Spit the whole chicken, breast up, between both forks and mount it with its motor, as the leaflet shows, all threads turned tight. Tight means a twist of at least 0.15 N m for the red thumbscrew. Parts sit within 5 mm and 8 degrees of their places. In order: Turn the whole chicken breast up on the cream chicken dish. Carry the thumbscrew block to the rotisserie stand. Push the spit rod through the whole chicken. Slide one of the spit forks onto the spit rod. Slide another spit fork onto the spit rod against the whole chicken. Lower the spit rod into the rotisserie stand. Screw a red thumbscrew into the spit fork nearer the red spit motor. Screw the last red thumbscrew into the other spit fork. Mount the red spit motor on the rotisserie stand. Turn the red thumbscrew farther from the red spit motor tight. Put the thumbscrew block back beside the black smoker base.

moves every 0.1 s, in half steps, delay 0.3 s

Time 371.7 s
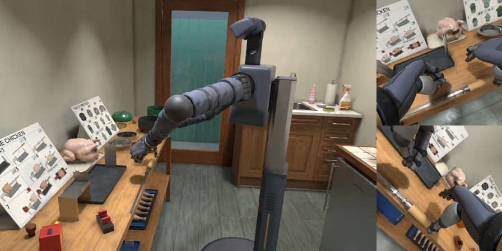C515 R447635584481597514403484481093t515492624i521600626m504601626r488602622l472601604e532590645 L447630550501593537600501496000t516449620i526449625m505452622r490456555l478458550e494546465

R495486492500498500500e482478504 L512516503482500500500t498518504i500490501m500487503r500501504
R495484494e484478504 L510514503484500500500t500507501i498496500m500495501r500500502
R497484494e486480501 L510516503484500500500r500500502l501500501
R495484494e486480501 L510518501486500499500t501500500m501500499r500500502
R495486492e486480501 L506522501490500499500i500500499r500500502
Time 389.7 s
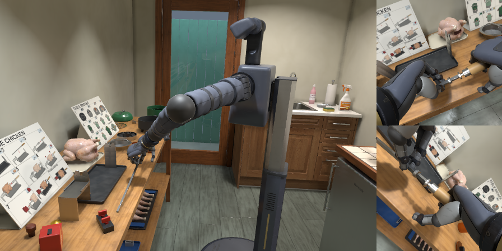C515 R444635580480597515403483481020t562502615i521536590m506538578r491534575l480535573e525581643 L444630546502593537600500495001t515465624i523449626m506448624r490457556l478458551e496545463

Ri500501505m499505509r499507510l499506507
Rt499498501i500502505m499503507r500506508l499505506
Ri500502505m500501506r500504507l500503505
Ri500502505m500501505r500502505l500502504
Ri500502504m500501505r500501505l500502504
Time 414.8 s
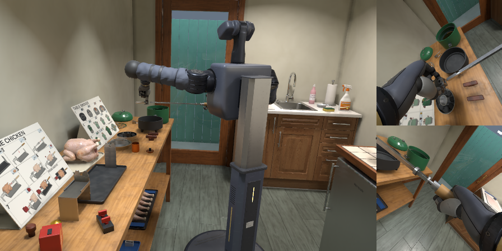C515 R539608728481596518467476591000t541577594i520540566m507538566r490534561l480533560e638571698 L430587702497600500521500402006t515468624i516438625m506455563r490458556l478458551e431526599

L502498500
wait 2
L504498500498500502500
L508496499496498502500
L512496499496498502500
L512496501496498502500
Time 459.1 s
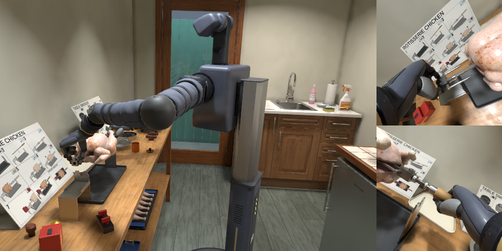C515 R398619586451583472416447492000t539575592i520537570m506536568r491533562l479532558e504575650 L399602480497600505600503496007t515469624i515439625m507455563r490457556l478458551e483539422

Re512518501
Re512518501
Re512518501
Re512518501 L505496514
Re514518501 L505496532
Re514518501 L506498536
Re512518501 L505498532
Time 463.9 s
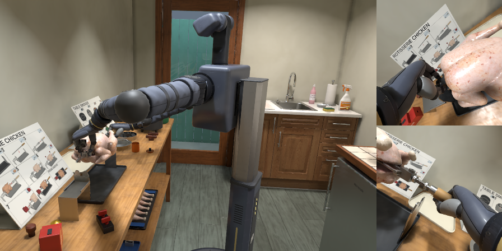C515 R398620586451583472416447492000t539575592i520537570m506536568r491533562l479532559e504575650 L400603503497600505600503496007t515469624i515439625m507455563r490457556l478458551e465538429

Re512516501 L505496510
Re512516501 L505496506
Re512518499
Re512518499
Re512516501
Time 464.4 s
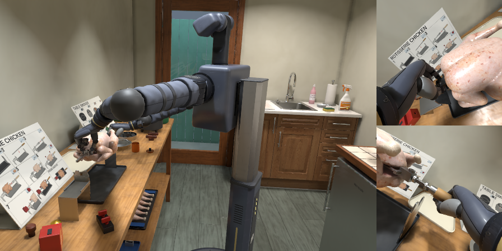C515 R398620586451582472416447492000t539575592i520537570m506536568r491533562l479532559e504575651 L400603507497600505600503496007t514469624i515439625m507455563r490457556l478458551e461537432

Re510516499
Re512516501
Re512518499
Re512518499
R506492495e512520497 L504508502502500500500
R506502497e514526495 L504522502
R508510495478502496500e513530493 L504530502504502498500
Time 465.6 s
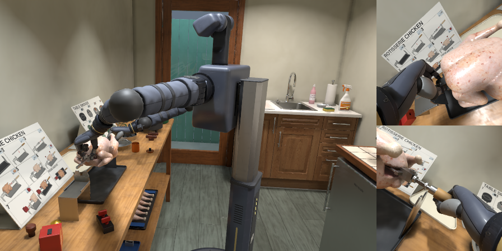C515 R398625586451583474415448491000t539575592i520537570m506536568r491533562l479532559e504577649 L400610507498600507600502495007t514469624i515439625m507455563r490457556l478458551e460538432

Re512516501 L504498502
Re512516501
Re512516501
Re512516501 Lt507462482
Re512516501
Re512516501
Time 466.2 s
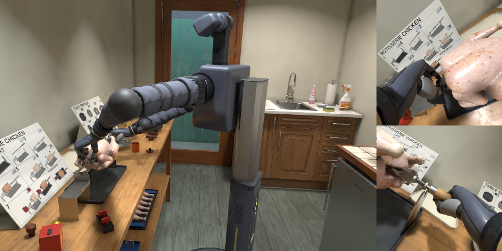C515 R398627586451584475415448491000t539575592i520537570m506536568r491533562l479532559e504579648 L400613507498600508600502495007t514469624i515439625m507455563r490457556l478458551e459538433

Re512516501
R506492495e514522497 L504502498
R505500493e517530490 L504510496
R505506493e519534488 L503516494
R506508497e517532490 L504518496
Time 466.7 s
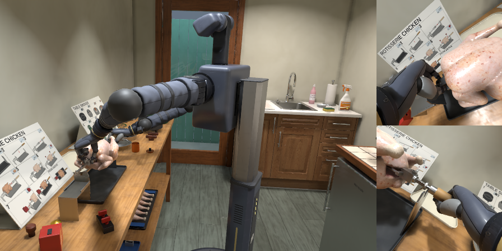C515 R398627586451584475415448491000t539575592i520537570m506536568r491533562l479532559e504579648 L400613507498600508600502495007t515469624i515439625m507455563r490457556l478458551e459538433

R506506499e517532490 L504518496
R506504499e517528492 L504516496
R506500499e517524494 L504510498
Re518520498
Re516518498
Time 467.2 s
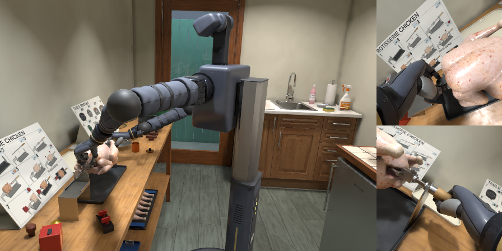C515 R398633585452584475415448491000t539575592i520537570m506536568r491533562l479532559e505583645 L399619506499600509600502495007t516469624i516439625m507455563r490457556l478458551e458538433

Re516516500
Re514516501
Re514516501
Re514516501
Re514516501
Re514516501 L504498500t504467485i507533483
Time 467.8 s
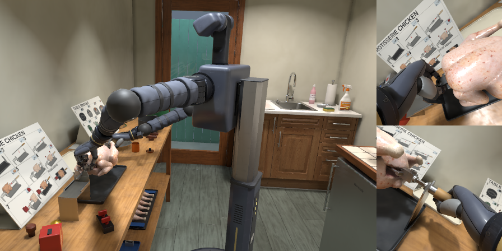C515 R398634585451584475415448491000t539575592i520537570m506536568r491533562l479532559e506584644 L399620506498600508600502495007t516469624i516439625m507455563r490457556l478458551e458538434

Re514516501 Lt501485496i502515495
Re514516501 Lt500501500i500499500
Re514516501 Lt500502500i500498500
Re514516501 L504498502t500502500i500497500
Re514516501 Lt500503500i500497500
Re514516501 Lt500507500i500493500m500502503r500500503l501502502
Re514516501 Lt500505500i500495500m500502505r500501504l501502503
Re514516501 Lt500502500m500502507r500502507l501502506
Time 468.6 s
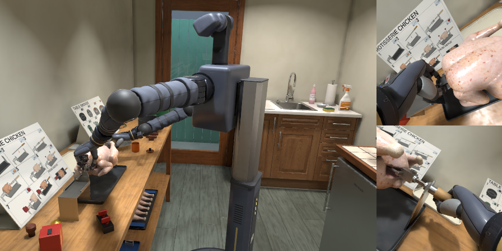C515 R398634585451584475415448491000t539575592i520537570m506536568r491533562l479532559e506584644 L399620505498600508600502495011t516472625i515436626m507455563r490457556l478458551e458538434

Re514516501 Lt499500500m500500506l500501505
Re514516501 Lt499499500m499499506r500499503l500501503
Re514514501 Lm500500502r500500502l500500502
Re514514501 Lm500500502r500500502
Re514516501 L504486500m500499501r500501502l500500502
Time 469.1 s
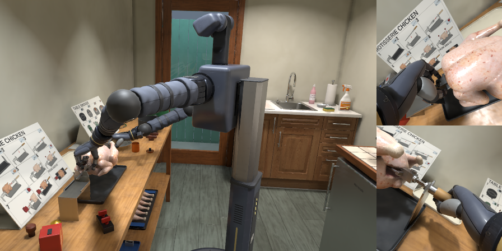C515 R398634585451584475415448491000t539575592i520537570m506536568r491533562l479532559e506584644 L399620506498600508600502495018t516477625i515430626m507458570r490459563l479461557e458539434

Re514516501 L504472500
R506486499474502499500e516518500 L506456501r500501501
R506486501e518520498 L506444501m500500501
R506486501474500501500e518520498 L504434500
Re518522498 L504426500
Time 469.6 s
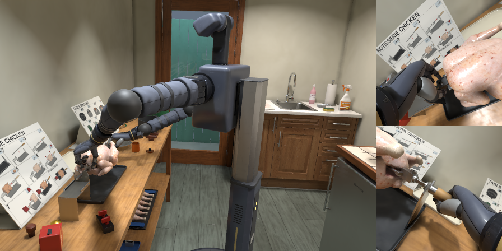C515 R398634585451584475415448491000t539575592i520537570m506536568r491533562l479532559e506584644 L399617506498600508600502495018t515476625i515430626m506456574r490459565l478461559e459538433

R506486503474502501500e518522500 L515424486498512500500
Re520522500 L529428467496524500500
R506486501e518520498 L544446443494538501500
Re516518496 L555470426492550501500
Re516518496 L560486417492556501500e622518471
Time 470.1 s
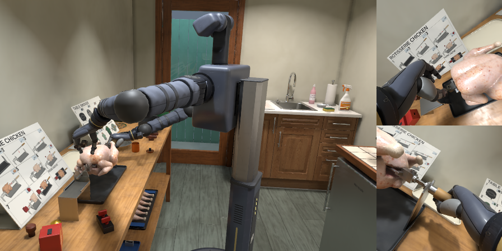C515 R398634585450583475416447491000t539575592i520537570m506536568r491533562l479532559e507585644 L400600504499600508600502492018t515476625i515430626m506457574r490460566l478461560e466538429

Re514518499 L562494417492558501500e615516484
Re514516501 L560500417494560501500e602512494
Re514516499 L560504415496560500500e584512499
Re516516498 L560512417498558502500e569518505
Re514516499 L558522422500556500500e551522507
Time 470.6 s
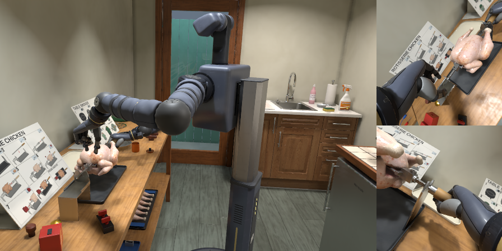C515 R398634586450583474416446491000t539575592i520537570m506536568r491533562l479532559e507586644 L413592484500600502586501449018t515476625i515430626m506457574r490460566l478461560e496542420

Re514516499 L546548441500544500500e529520505
Re516518498 L529576465500528500500e508518503
Re516518498 L514592484498514500500e494516503
Re514516499 L508598495e486516499
Re514516499 L504594500e482518500
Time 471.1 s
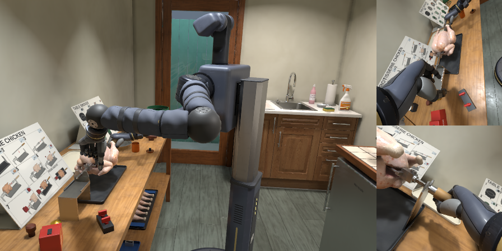C515 R398634586450583475416446491000t539575592i520537570m506536568r491533562l479532559e507585644 L427599463500600501551501414018t515476625i515430626m506457574r490460566l478461560e513547420

Re514518499 L504588500e480520502
Re514518499 L504574500e482520502
Re514516499 L504556502
Re514516499 L504532502
Re514516499
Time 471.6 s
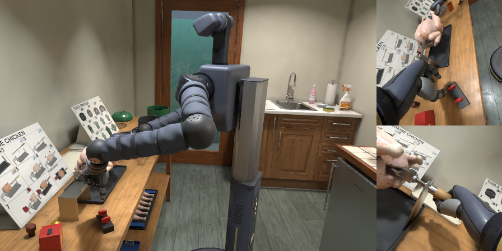C515 R398634586450583475416446491000t539575592i520537570m506536568r491533562l479532559e507586644 L428625460500600500546500411018t515476625i515430626m506457574r490460566l478461560e510552421

Re514516499 L504498502
Re514516499
Re514516499
Re514516499 L504498500
Re514516499
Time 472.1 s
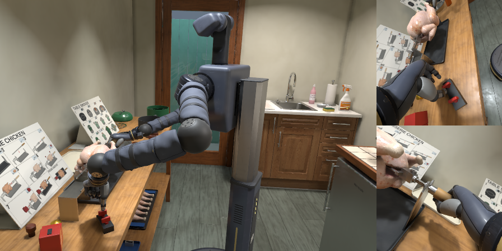C515 R398634586450583475416446491000t539575592i520537570m506536568r491533562l479532559e507585644 L428634461500600500546500411018t515476625i515430626m506457574r490460566l478461560e508554421

Re514516499
Re514516499 L504498502t500497500i500503500
Re514516501 L504510502500494500500t500492498i500508498m500500499
Re514516501 L504526500502486500500t500498500i500502500m499500500
Re514516499 L504532498502488500500t501492498i501508498m500500499r500500499l501500499
Re516516498 L504526500500494500500t500502501i500499501m500500501r499500500l501500500
Re514518499 L504514502t500494499i500506499m500500499r500500499l500500499
Re514516499 Lt500503501i499497501m500500501r500500501l500500501
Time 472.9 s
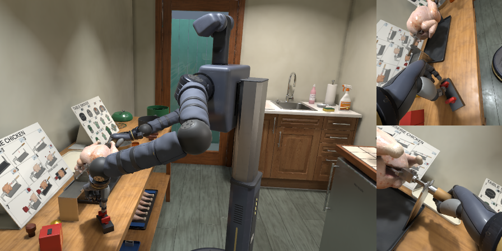C515 R398634586450583475416446491000t539575592i520537570m506536568r491533562l479532559e507585644 L428638460500600501552500414011t515472624i516435625m506457574r490460566l478461560e508555422

Re514516499
Re514516499
Re514516499
Re514516499
Re514516499 Lt500497500i500502500
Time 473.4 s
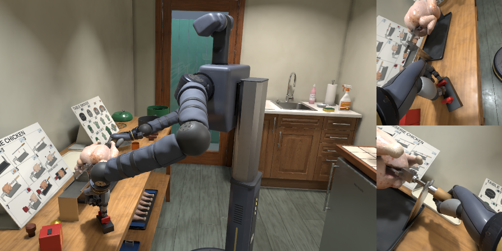C515 R398634586450583475416446491000t539575592i520537570m506536568r491533562l479532559e507585644 L428641460500600500553500415010t515471624i515435625m506457574r490460566l479461560e507557422

Re514516499 Lt499495500i500505500
Re514518499
Re514518499 Lt500495500i501505500
Re514516499 Lt500496500i500505500
Re514516499 Lt500496500i500505500
Re514516499 Lt500496500i500506500
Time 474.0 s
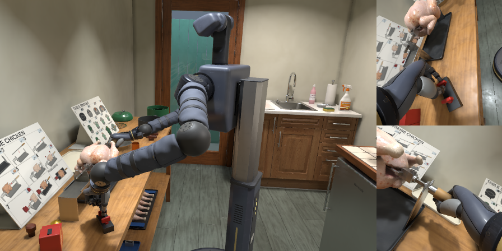C515 R398634586450583475416446491000t539575592i520537570m506536568r491533562l479532559e507586644 L428641460500600500553500415004t515467624i515439626m506457575r490460566l479461560e507557422

Re514516499 Lt500495500i501505500
Re514516499 Lt501492497i502509496m500500499r500500499l500500499
Re514516499 Lt502481492i504520491m500500497r500500497l501500497
Re514516499 L504500500t504471486i506528484
Re514516499 Lm500500497r500500497l501499497
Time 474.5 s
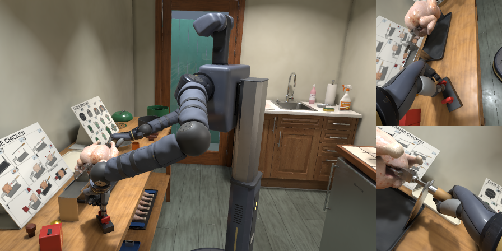C515 R398634586450583475416446491000t539575592i520537570m506536568r491533562l479532559e507586644 L428641460500600500553500415000t515464625i516444627m506457575r490460566l479461560e507557422

Re514516499 Li506528485m500500497r500500497l501500497
Re514516499 Lm500500497r500500497
Re514516499 Lm500500497r500500497l500500498
Re514516501
Re514516501 Lm500500497r500499497l500500498
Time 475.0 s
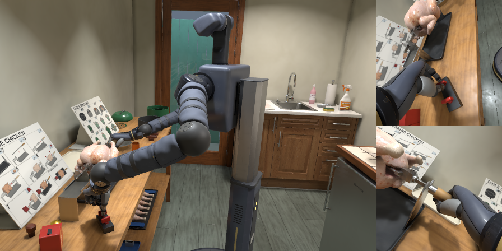C515 R398634586450583475416446491000t539575592i520537570m506536568r491533562l479532559e507585644 L428641460500600500553500415000t515462624i516446625m506456570r490460562l479461556e507557422

Re514516499 L504496500
Re514516499 L504478500m500500497r500499498l500499498
Re514516499 L504454502
Re514516499 L506426501m500499497r499499499
Re514516499 L504404502
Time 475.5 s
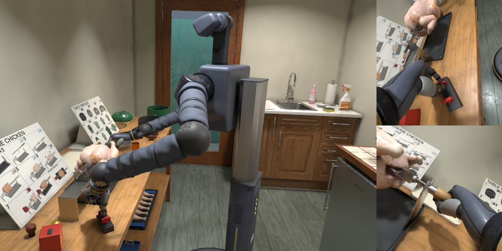C515 R398634586450583475416446491000t539575592i520537570m506536568r491533562l479532559e507586644 L428640460500600500553500415000t515462624i516446625m506456566r491459558l479461553e507557422

Re514516499 L504396502i506527486r500499499l500499499
Re514516499 L504394502
Re514516499 L504392502
Re514516499 L504394502500498500500r499499499
Re514516499 L496410517500480500500
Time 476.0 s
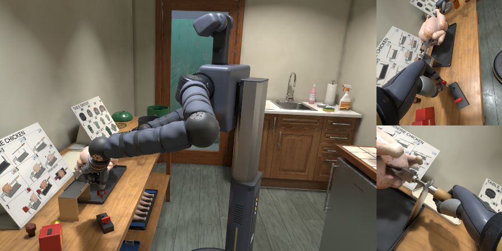C515 R398634586450583475416446491000t539575592i520537570m506536568r491533562l479532559e507586644 L428618460500600500553500415000t515462624i516446625m506455563r490458557l478459551e512550421

Re514516499 L484432538500456500500
Re514516499 L479458548500442500500
Re514516499 L479478550500440500500e481476496
Re514516501 L479488550500440500500e469490495
Re514516501 L477490553502438502500e453506495
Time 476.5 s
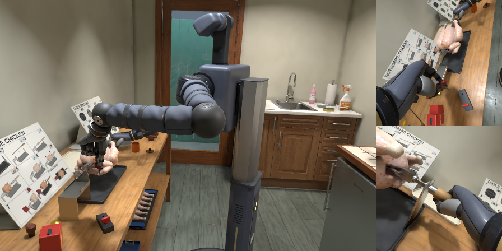C515 R398634586450583475416446491000t539575592i520537570m506536568r491533562l479532559e507586643 L425595465500600500570500429000t515462624i516445625m506455563r490457556l478459551e516543420

Re514516499 L477490553502434502500e435512497
Re514514501 L475490553502432504500e416508501
Re514516499 L473492555505430510500e396502507
Re514516499 L474494559507426513500e375494517
Re514516499 L472496561510424519500e353484533
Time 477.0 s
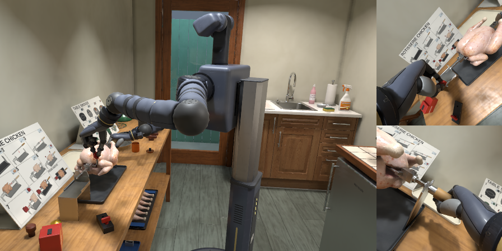C515 R398634586450583475416446491000t539575592i520537570m506536568r491533562l479532559e507586644 L419592480500600500598500480000t515462624i516445625m506455563r489457556l478459551e505541419

Re514516499 L472500563510422523500
Re514518499 L473502565512422523500
Re514518499 L473506565512424523500
Re514516499 L475524551508442517500
Re514516499 L479542530505464510500
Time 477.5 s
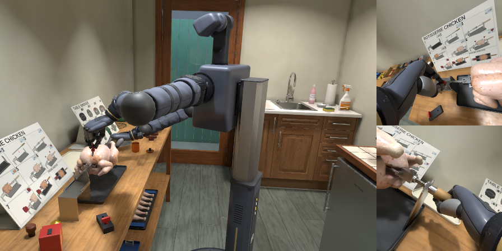C515 R398634586450583475416446491000t539575592i520537570m506536568r491533562l479532559e507585644 L410592496483598504587513548000t515462624i516445625m506455563r489457556l478459551e469538427

Re514516499 L485542512502482504500t506472487l500499500
Re514516499 L492534501
Re514516499 L498520500
Re514516499
Re514516499
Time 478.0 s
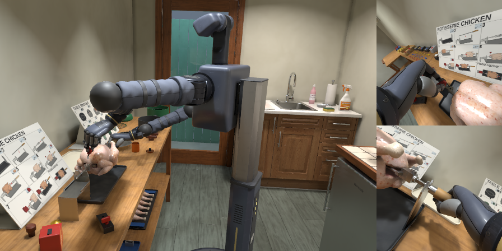C515 R398634586450583475416446492000t539575592i520537570m506536568r491533562l479532559e507586644 L403601506472596501561518577000t515462624i516445625m506455563r489457556l478458551e441535449

Re514516499
Re514516499
Re514516499
Re514516499
Re514516499
Re514516499 L504498500
Re514516499 L504506500502500500500
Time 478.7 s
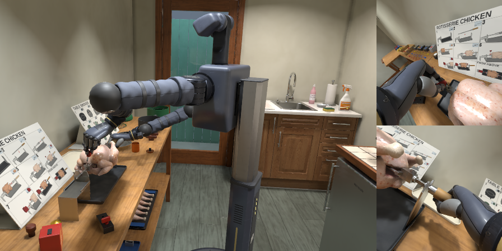C515 R398634586450583475416446491000t539575592i520537570m506536568r491533562l479532559e507586644 L402603506472596501561517577000t515462624i516445625m506455563r489457556l478458551e440536450

Re514516499 L502512500502500498500
Re514516499 L502512500
Re514516499 L502508502
Re512514501 L504506502
Re512514501 L504504500
Re516518498 L506502499
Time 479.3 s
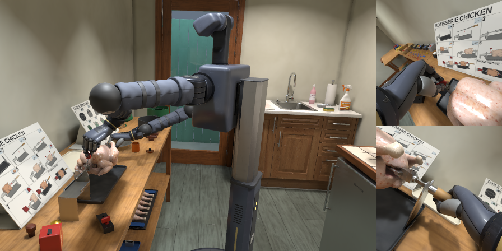C515 R398634586450583475416446491000t539575592i520537570m506536568r491533562l479532559e507586643 L402605506473596502561516577000t515462624i516445625m506455563r489457556l478458551e440537450

R506488497474500499500e516520496 L510502499
Re516518498 L512500501
Re516518498 L510500499500500496500
Re516518498 L498498500498500484500
Re516518498 L488496501499500472500
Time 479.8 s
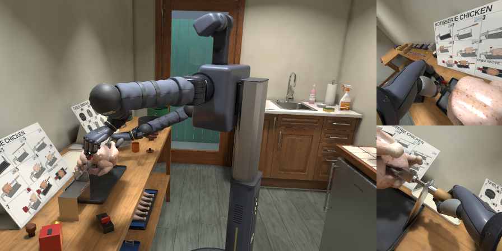C515 R398634586450583475416446491000t539575592i520537570m506536568r491533562l479532559e507585644 L403606506473596502561516577000t515462624i516445625m506455563r489457556l478458551e440537450

Re516518498 L484496502501500466500
Re516518498 L484496500501500468500
Re516516498 L490496501500500480500
Re514516499 L496498502499500492500
Re514516499
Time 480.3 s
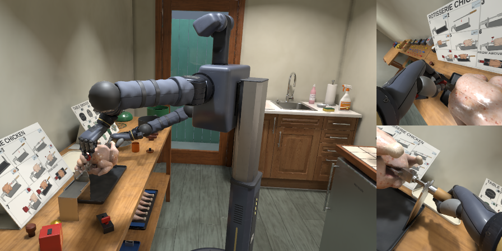C515 R398634586450583475416446491000t540575592i520537570m506536568r491533562l479532559e507585644 L400607506494600501563503577000t515462624i516446625m506455563r489457556l478458551e439535451

Re514516499
Re514516499
Re514516499
Re514516499
Re516516498
Re516516500 L504498500
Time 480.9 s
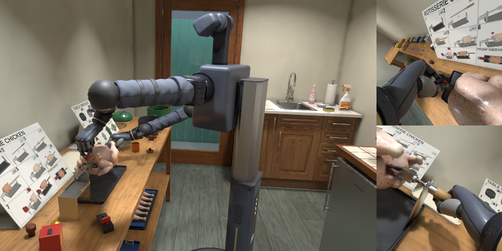C515 R398634586450583475416446491000t540575592i520537570m506536568r491533562l479532559e507585644 L399607506501600500563499577000t515462624i516446625m506455563r489457556l478458551e438535452

Re514516499 L504500498500496500500
Re514516499 L504504498500492500500
Re516516500 L504506498500490500500
Re514518499 L504504498498488500500
Re516518498 L504502498
R506488499e516518498 L504502498500502500500
Re516518498 L504502498500532500500
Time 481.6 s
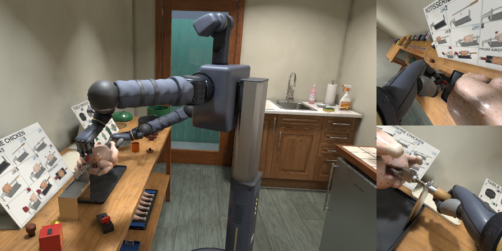C515 R398634586450583475416446491000t540575593i520537570m506536568r491533562l479532559e507585644 L399608505501600501560499580000t515462624i516446625m506455563r489457556l478458551e438535453

Re516518498 L504502498500564500500
Re516518498 L504502500502590500500
Re516520498 L504502500502604500500t503472487
Re518520498 L506502499502610502500
Re516520498 L506502501502608502500
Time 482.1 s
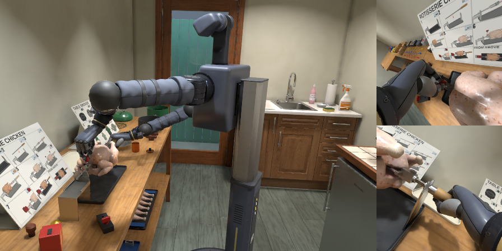C515 R398634586450583475416446491000t540575592i520537570m506536568r491533562l479532559e507585644 L399608505501600500575499567000t517462624i516446625m506455563r489457556l478458551e441535449

Re516520498 L506502501500596502500
Re516520498 L506502499500584500500
Re518520496 L504502500502578500500
Re518520496 L504502500502572502500t501472487
Re516520498 L504502500502566502500
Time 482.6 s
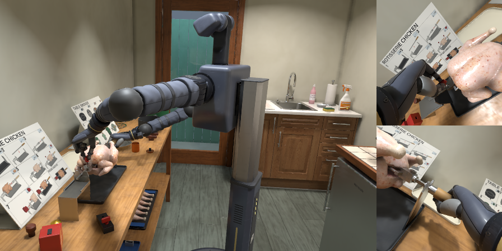C515 R398634586450583475416447491000t540575592i520537570m506536568r491533562l479532559e507585644 L399608506501600500597499478000t517462624i516445625m506455563r489457556l478458551e460537432

Re516520498 L504502500502564500500
Re518520498 L504502500500566500500
Re518520496 L506502499500568500500
Re518520498 L506500499502570500500
Re516520498 L506500499502578500500
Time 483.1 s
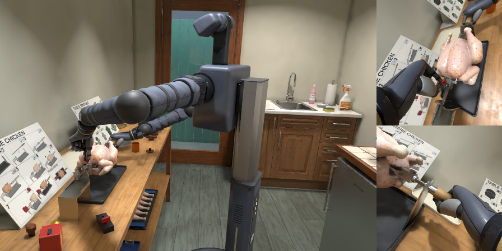C515 R398634586450583475416447491000t540575592i520537570m506536568r491533562l479532559e507585644 L399608506501600500563499423000t517462624i516445625m506455563r489457556l478458551e464538430

Re516520498 L506500501502590500500
Re518520496 L504500502502598500500
Re518520496 L504500502502606502500
Re518520498 L506500501500610502500
Re516520498 L506500499500610500500
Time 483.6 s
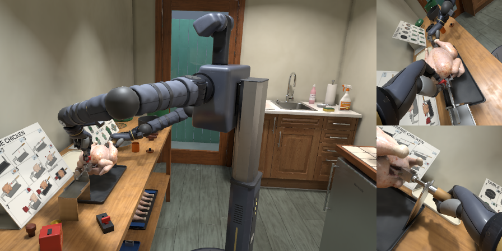C515 R398634586450583475416447491000t540575592i520537570m506536568r491533562l479532559e507585644 L399608506501600500498500400000t517462624i516445625m506455563r489457556l478458551e455536436

Re516520498 L506500499500594498500
Re518520496 L506500499500552498500
Re518520496 Lt500472487
Re516518498
Re516518498
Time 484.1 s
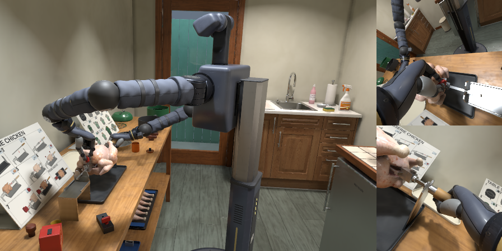C515 R398634586450583475416447491000t540575592i520537570m506536568r491533562l479532559e507585644 L400608506501600501417501445000t517462624i516445625m506455563r489457556l478458551e437535453

Re516520498
Re516522496
Re516520496
L504498500
hold
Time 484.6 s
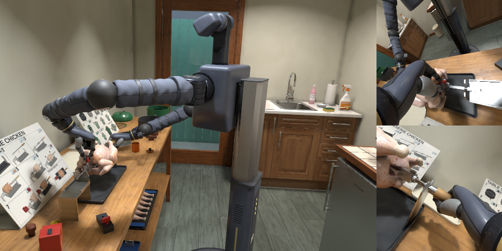C515 R398634586450583475416446491000t540575592i520537570m506536568r491533562l479532559e507585644 L400609505501600500413501450000t515462624i516445625m506455563r489457556l478458551e436535455

hold
hold
hold
hold
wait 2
Lt502478490i505523489
